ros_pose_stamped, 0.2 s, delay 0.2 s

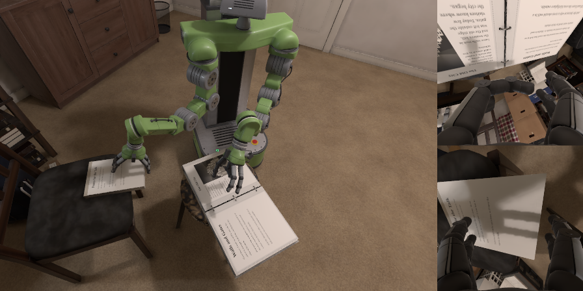R 327 -596 516, 2 -31 -95, 10 95 -31, 126, tips 19 -74 146, 18 74 147, -18 74 147, -18 -73 147. L 546 -230 588, 43 -45 -78, 90 21 38, 32, tips 18 69 147, 18 21 107, -18 -54 150, -18 58 147. Camera 984 -425 1406, -59 21 -78, 29 95 4
right_pose: {position: {x: 0.3275, y: -0.5962, z: 0.5164}, orientation: {x: 0.050, y: 0.986, z: -0.156, w: 0.018}}
right_gripper: {position: 0.1261}
right_thumb: {thumb_x: 0.0185, thumb_y: -0.0742, thumb_z: 0.1464}
right_index: {index_x: 0.0184, index_y: 0.0737, index_z: 0.1467}
right_middle: {middle_x: -0.0184, middle_y: 0.0737, middle_z: 0.1467}
right_ring: {ring_x: -0.0184, ring_y: -0.0734, ring_z: 0.1466}
left_pose: {position: {x: 0.5456, y: -0.2303, z: 0.5878}, orientation: {x: 0.629, y: 0.703, z: -0.026, w: 0.330}}
left_gripper: {position: 0.0320}
left_thumb: {thumb_x: 0.0184, thumb_y: 0.0688, thumb_z: 0.1467}
left_index: {index_x: 0.0184, index_y: 0.0209, index_z: 0.1070}
left_middle: {middle_x: -0.0184, middle_y: -0.0539, middle_z: 0.1503}
left_ring: {ring_x: -0.0184, ring_y: 0.0577, ring_z: 0.1465}

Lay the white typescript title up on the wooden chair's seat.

right_pose: {position: {x: 0.3261, y: -0.6122, z: 0.5091}, orientation: {x: 0.050, y: 0.986, z: -0.155, w: 0.018}}
right_thumb: {thumb_x: 0.0185, thumb_y: -0.0737, thumb_z: 0.1465}
right_index: {index_x: 0.0184, index_y: 0.0736, index_z: 0.1467}
right_middle: {middle_x: -0.0184, middle_y: 0.0736, middle_z: 0.1467}
right_ring: {ring_x: -0.0184, ring_y: -0.0729, ring_z: 0.1467}
left_pose: {position: {x: 0.5965, y: -0.1451, z: 0.5932}, orientation: {x: 0.614, y: 0.730, z: -0.024, w: 0.300}}
left_gripper: {position: 0.0324}
left_index: {index_x: 0.0184, index_y: 0.0207, index_z: 0.1074}
left_middle: {middle_x: -0.0184, middle_y: -0.0544, middle_z: 0.1503}
left_ring: {ring_x: -0.0184, ring_y: 0.0574, ring_z: 0.1466}
